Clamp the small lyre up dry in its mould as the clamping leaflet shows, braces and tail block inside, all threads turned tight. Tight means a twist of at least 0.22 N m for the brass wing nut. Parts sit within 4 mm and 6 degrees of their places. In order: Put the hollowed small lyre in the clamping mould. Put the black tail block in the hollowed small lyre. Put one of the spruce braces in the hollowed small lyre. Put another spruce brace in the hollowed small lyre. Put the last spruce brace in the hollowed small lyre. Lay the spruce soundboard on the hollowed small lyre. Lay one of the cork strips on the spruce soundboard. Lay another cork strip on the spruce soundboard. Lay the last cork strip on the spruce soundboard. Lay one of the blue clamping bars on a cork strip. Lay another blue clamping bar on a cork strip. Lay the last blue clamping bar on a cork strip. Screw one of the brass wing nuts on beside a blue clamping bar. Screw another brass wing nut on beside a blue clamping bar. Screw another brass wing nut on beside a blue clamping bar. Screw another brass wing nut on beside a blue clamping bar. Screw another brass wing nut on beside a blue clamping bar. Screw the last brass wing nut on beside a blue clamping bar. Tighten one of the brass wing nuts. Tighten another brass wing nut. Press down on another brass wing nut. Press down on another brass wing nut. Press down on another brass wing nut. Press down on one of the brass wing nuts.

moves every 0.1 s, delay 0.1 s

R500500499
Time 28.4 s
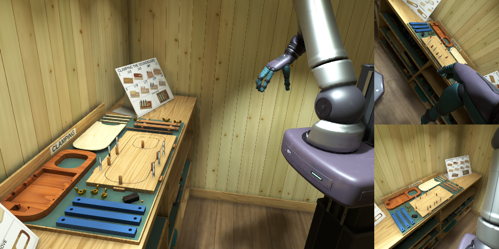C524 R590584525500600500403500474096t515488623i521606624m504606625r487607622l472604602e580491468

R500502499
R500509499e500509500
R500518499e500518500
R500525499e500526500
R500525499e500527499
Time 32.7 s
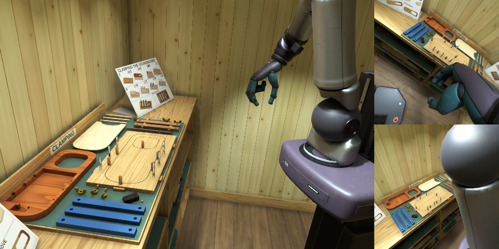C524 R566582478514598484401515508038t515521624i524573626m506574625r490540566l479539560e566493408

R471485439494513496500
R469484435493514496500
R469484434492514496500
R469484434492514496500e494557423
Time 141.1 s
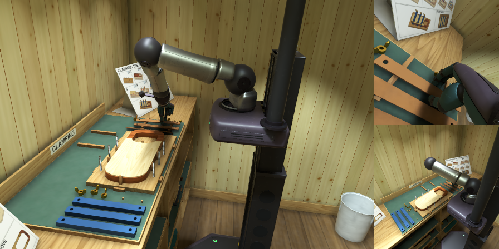C524 R474654597500600501515499599021t515529624i523565626m507565625r490543556l478541551e469549497

R494480441t501509498i500494498m500496499l500501499e523506424
R493481432t501507498i500495498m499497499e532511415
R493481427t501506499i500496499l501500500e541513413
R493482426m500498499r500500501l501499501e548514417
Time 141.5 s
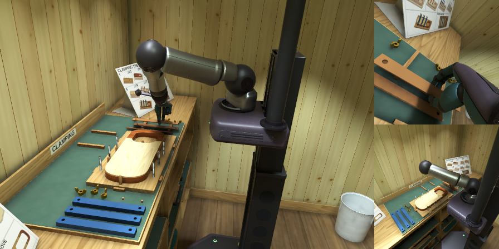C524 R471648579500600502515498599022t515528624i524564625m506565625r490543556l478542551e476551472

R493482426499500500500t501509498m500497499e554513423
R493483426i499495499e559513430
R493483426t501508498i499496499e562512439
R493483427t501507498e564510446
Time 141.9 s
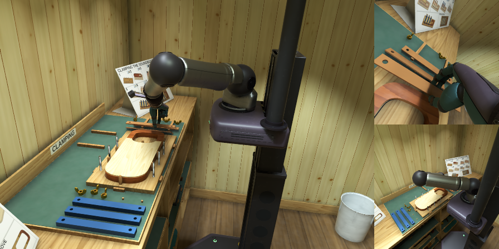C524 R467642555500600501515499599022t515528624i524565626m506565625r490543557l479541552e493555448

R493483427t501506499m500498499l500500501e563508456
R493483429499500500500r500499501e561506463
R493485434t501508498m500497499e555504471
R495488442e547503478
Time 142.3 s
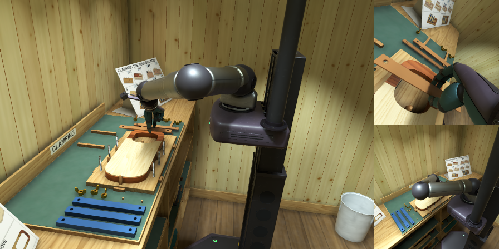C524 R464637532500600501515499599022t515528624i524565626m506565625r490542558l478541552e513557434

R496495454r499501499e534505485
R497502466i499495499
R498504480t501509498m500496499l500500499
Rt501510498i499494499r500500499
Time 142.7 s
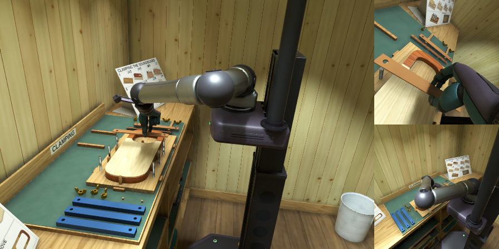C524 R462636518500600501515499599022t515528624i523565626m506566625r490543558l478541553e521559430

hold
Rt501509498r500501499
Rt501507498i500496498m500497499r500500499
Rt501505499i500496499m500498500r500500501l501500501
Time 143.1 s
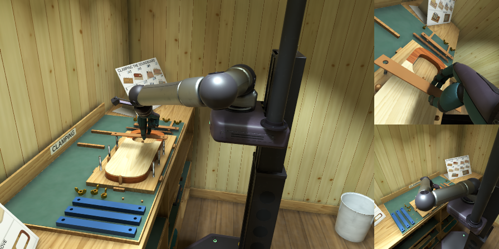C524 R462636516500600500515500599022t515528624i523565626m507565625r490543557l478541552e522559430

R502500501t500503499i500497499m500499500r500499502l501499502
R502502501501501502500t501506499m499498499r500499503
R503505502501501504500
R503506502501501504500l500500501
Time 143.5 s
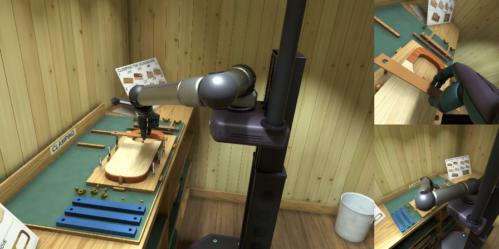C524 R462637516499600501515499599023t515528624i524565626m506566625r490542559l479540553e522560429

R503506503t501507498i499496499m500497499
R502505503r500500499l500501500
R501505503
R501505503t501509498i499494498m500496499r500501498l501501499
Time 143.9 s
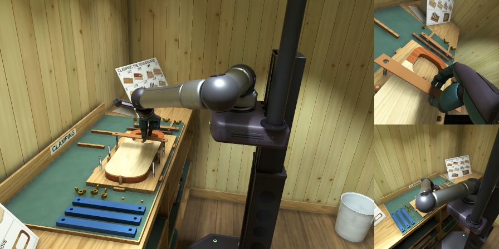C524 R462639517497600501516499599022t515528624i523565626m506565625r490542559l478541554e523561429

R501504503t501512497i499493498m500495498r500501498l501500498
R501503503t501514497i499492498m500494498r500501498l500500498
R501503503
Rr500501499l500501499
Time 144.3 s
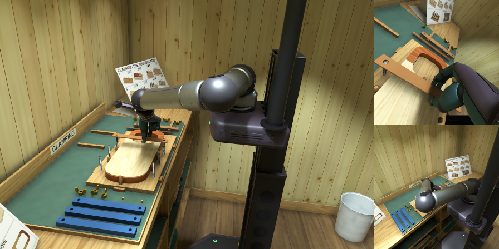C524 R462640517497600502516499599021t515528624i523565626m506565625r490543557l478541552e522561429

R501501501t501512497i500494498m500496499
R501500498t501509498i500495499m500497499
R501500497t500506498i500496499m500498499
R501501498t500505499r500499501l501499501
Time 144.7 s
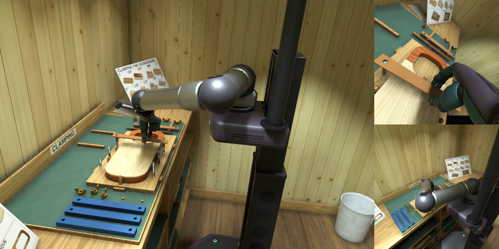C524 R462641517497600502516499599022t515528624i524565626m507565625r490543556l478542551e522562429

R501501500t500504499i499497499m500499500r500499502l501499502
R501501502t501506499m500498500r500499503l501499503
R501501503t501507498i499496499m500497499l500499502
Rt501508498r499500500l500499500
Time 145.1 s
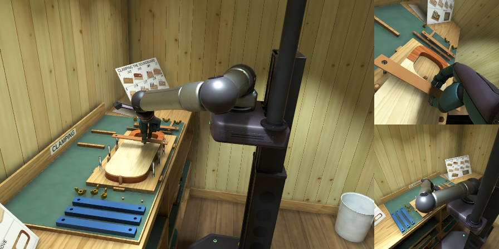C524 R462641517497600502516499599023t515528624i524565626m507566625r490542559l479541554e522562429

Rl500500499
Rt501509498i499495499m499496499r500500498
Rt501511498i499494499l500501498
Rm499495498r500501498
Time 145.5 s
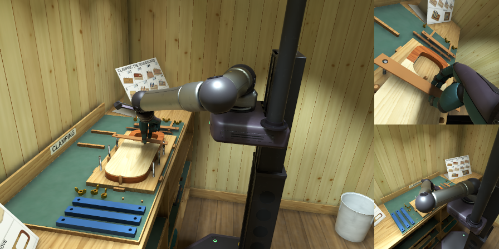C524 R462641517497600502516499599022t515528624i523565626m506565625r490542558l478541553e522562429

hold
R501500501t501506498i500496498m500497499
R501504501501500500500t501505499i500497499m500498500r500500501l501500501
R500509501t501504499m500499500r500499502l501499502
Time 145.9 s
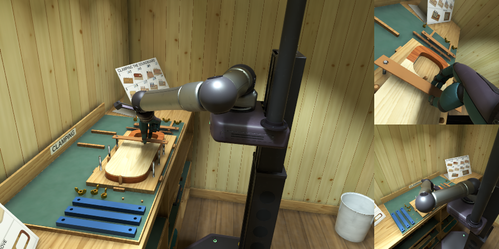C524 R462642517497600502516499599022t515528624i524565625m506565625r490543557l478541552e522562429

R500514501t501506498m500498499r500499503
R501516501i500496499
R501514501
R501510501t500506499
